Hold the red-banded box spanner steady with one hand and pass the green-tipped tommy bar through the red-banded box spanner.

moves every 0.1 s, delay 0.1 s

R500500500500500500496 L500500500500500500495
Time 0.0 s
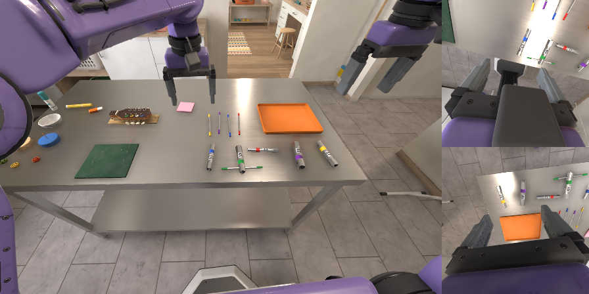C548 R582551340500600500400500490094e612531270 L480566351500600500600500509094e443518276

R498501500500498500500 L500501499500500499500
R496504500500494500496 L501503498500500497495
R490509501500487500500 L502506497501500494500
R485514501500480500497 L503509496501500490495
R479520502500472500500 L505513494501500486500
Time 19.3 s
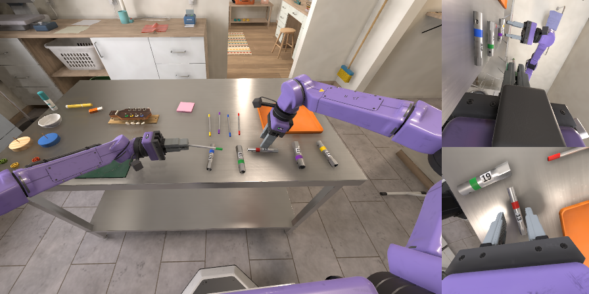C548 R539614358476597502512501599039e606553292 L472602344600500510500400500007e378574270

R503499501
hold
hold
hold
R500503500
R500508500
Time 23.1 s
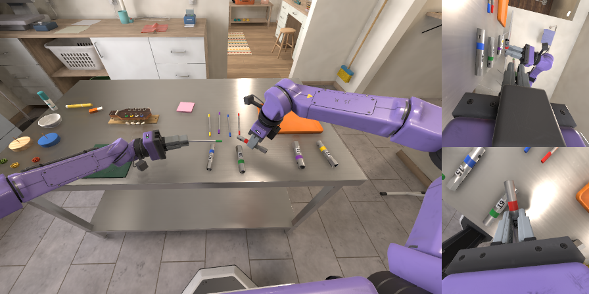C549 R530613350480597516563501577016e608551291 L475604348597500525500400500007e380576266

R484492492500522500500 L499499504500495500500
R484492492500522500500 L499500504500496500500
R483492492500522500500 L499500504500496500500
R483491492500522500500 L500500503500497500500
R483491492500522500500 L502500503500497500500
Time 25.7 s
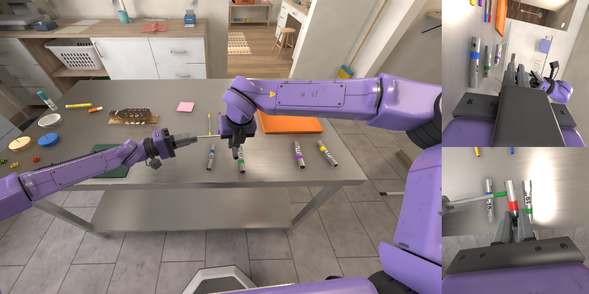C549 R514605342497597525600501509016e592540296 L482604351594500534500400500007e382578269

L501501500
L501500500
hold
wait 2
L503499500
L506499500
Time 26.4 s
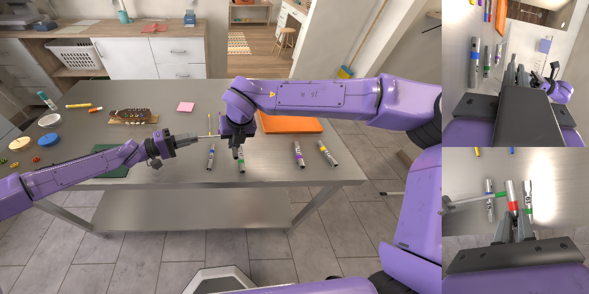C549 R514605342497597525600501509016e592540296 L482604351594500534500400500007e382578269

L508499501
L508500501
L507500500
L505500500
hold
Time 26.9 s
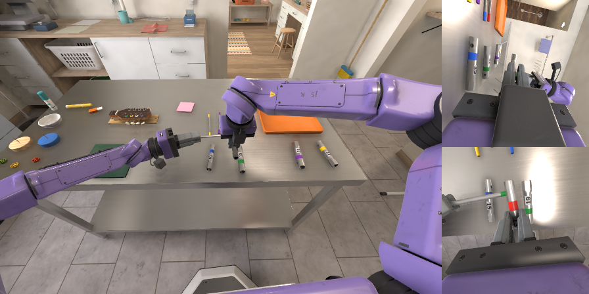C549 R514605342497597525600501509016e592540296 L485604351594500534500400500007e383578271

hold
hold
L503499500
L507499500
L513499501
L519499502
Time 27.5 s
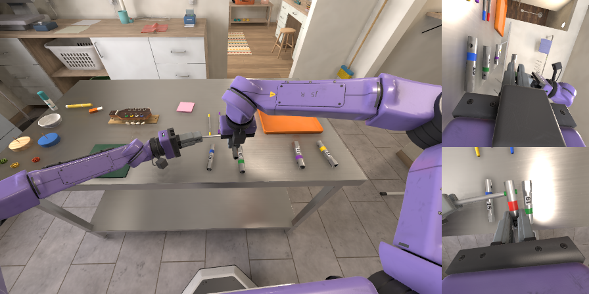C549 R514605342497597525600501509016e592540296 L487604352594500535500400500007e384579272

L525499502
L528500503
L528500502
L525500502
L519499501
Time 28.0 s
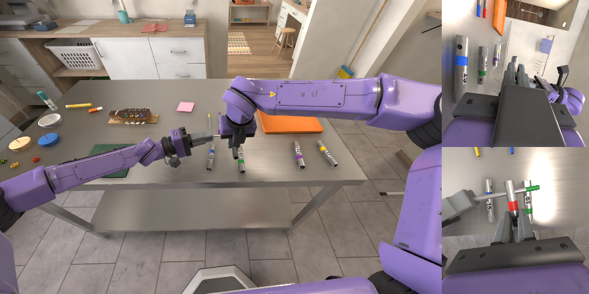C549 R514605342497597525600501509016e592540296 L498604353594500534500400500007e389581278

L513499501
L507499500
L503499500
hold
hold
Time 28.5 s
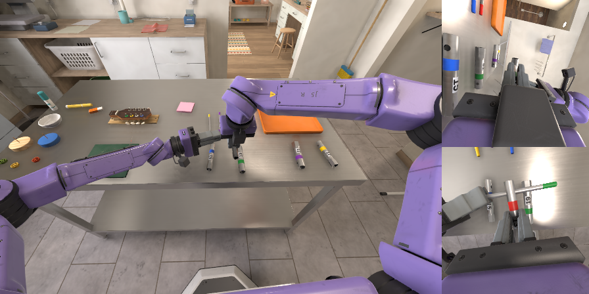C548 R509603344497597525600501510016e588538298 L498602355594500535500400500007e387580281

L500499500500500500521
hold
hold
hold
hold
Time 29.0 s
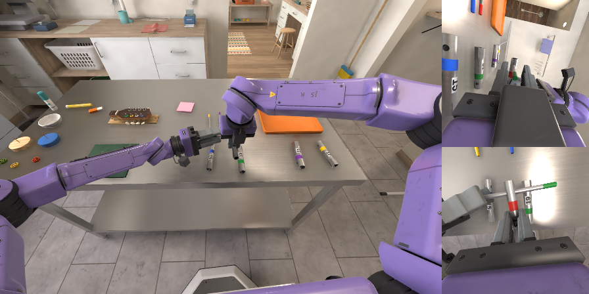C549 R514605342497597525600501509016e592540296 L502604353594500534500400500028e391582279

hold
L500500499
L497500496
L494500491
L488500483
L485500478
L485500479
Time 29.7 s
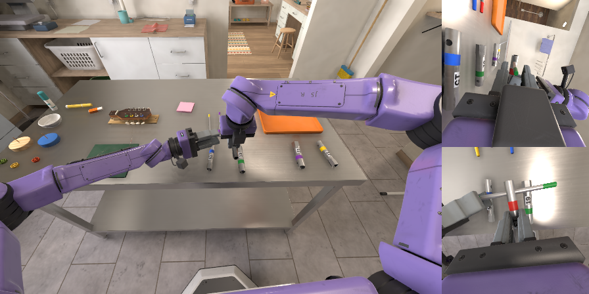C548 R509603344497597525600501510016e588538298 L495602351594500535500400500028e383580276

R500499499501500500500 L488500483
L493500490
R500500500
hold
hold
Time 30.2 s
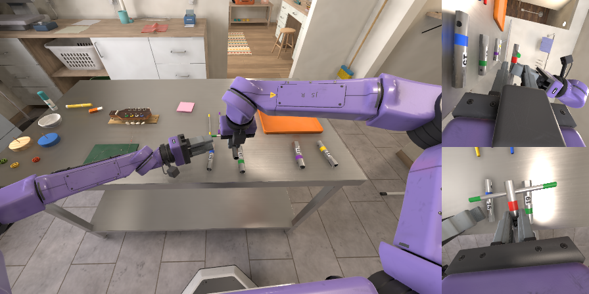C549 R514605342497597526600501509016e592540296 L496604344594500535500400500028e384582271

hold
R502500501500498500500 L499499499
R504501502500495500500 L498499499
R509503504500491500500 L497498499
R512505505500487500500 L495497499
R516507507500483500500 L493496499
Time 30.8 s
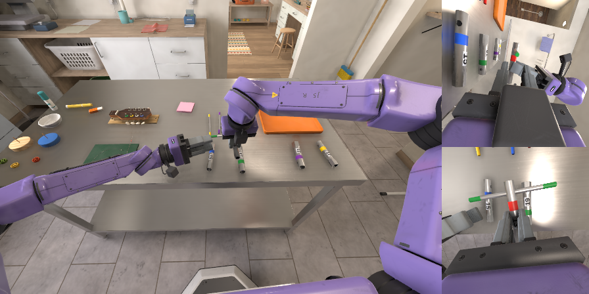C549 R515605343496597526599501514016e594541295 L495603344594500534500400500028e383581271

R519509508500480500500 L492495499
R520509509500479500500 L491495499
R521509509500478500500 L491494499
R521509509501478500500 L491494499
R521509509501478500500 L491494499
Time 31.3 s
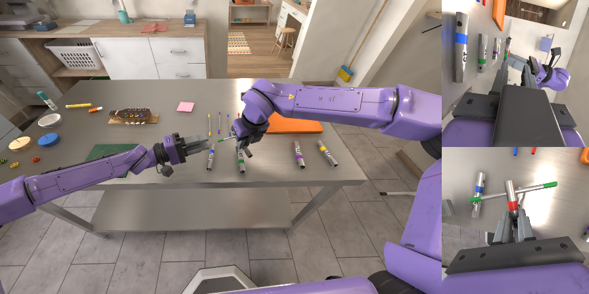C549 R522609346489597523591501541016e601545293 L492601344594500534500400500028e382579269

R521510509501478500500 L491495499
R521509509500478500500 L491495499
R521509509500478499500 L491495499
R521509508500478499500 L491495499
R521509509500478500500 L491494499
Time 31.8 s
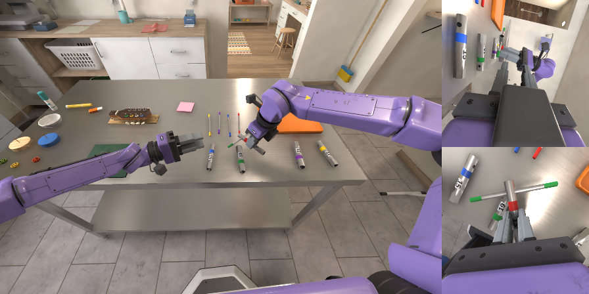C548 R527611352482597518572501569016e604548292 L484597345594500535500400500028e376575268

R521510508500478500500 L491494499
R522509509501478500500 L491495499
R521510508501479500500 L491495499
R520512508500480500500 L491495498
R517515506500482500500 L491494498
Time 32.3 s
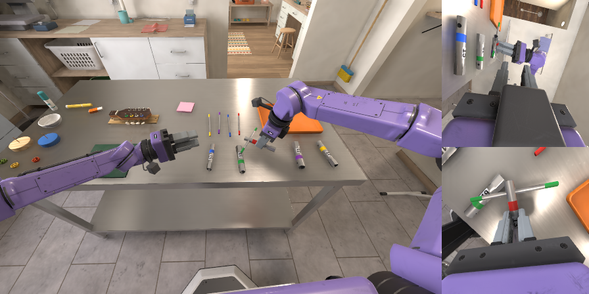C548 R537616356477597512544500590016e608553290 L479595345594500535500400500028e374573264

R514517506500486499500 L491494499
R510520504500490500500 L491494499
R505520502500494500500 L492496499
R502518501 L492496499
R501512500 L494496499
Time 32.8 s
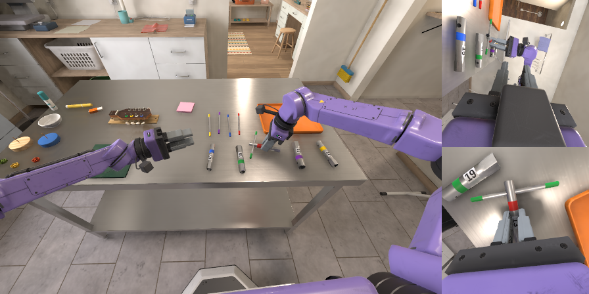C548 R542624358475597507527500596016e609556291 L476593344594500535500400500028e372571262

R500507500 L496497499
R500504499
R500502500500500500523
hold
R500500500
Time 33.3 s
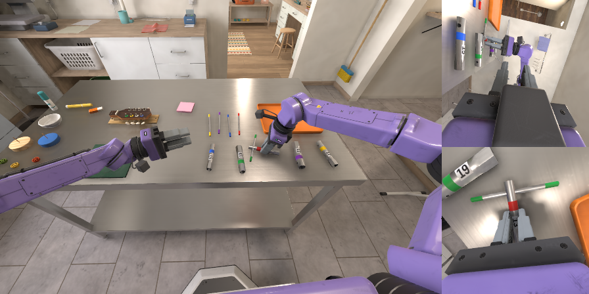C549 R546629356475597507527500596017e613559289 L479594342594500534500400500028e376573260

hold
hold
hold
R500495500
R500489500
R501478499
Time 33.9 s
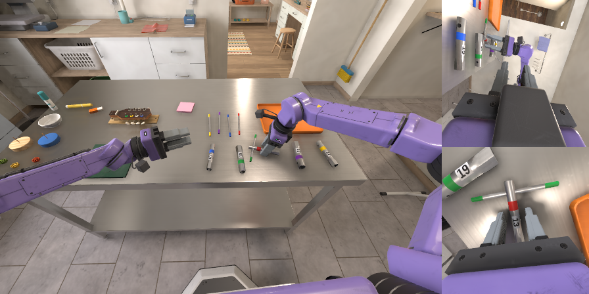C549 R546628356475597507527500596039e613559289 L479594342594500534500400500028e376573260

R503469498
R507459496
R512453493
R516453491
R517458490
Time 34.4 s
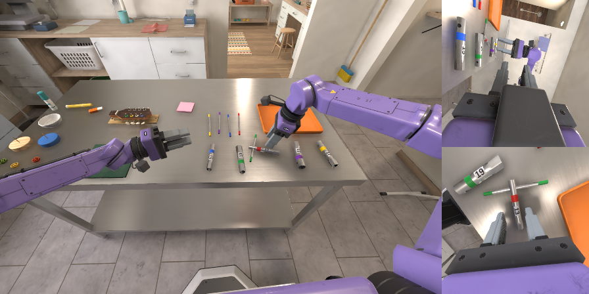C549 R549613355475597507527500596039e615554286 L479594342594500534500400500028e376573260

R515468491
R511477493
hold
R503495498
hold
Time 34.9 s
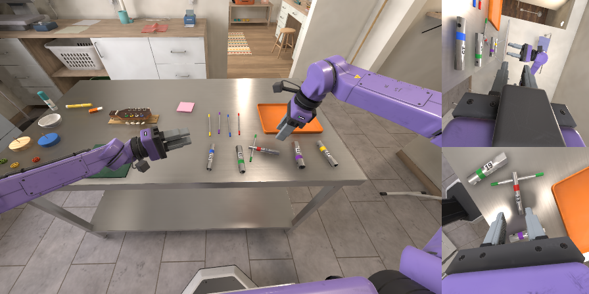C548 R550600354475597507527500596039e614549283 L474592344594500535500400500028e372571261

hold
hold
hold
hold
hold
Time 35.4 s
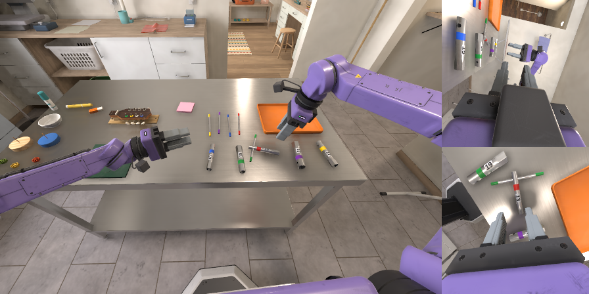C549 R554601352475597507527500596039e618551280 L479594342594500534500400500028e376573260

hold
hold
hold
hold
hold
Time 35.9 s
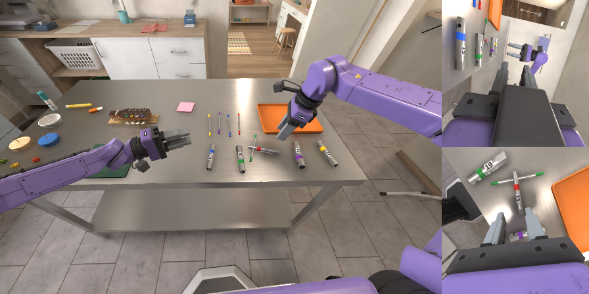C549 R554601352475597507527500596039e618551280 L479594342594500534500400500028e376573260

done
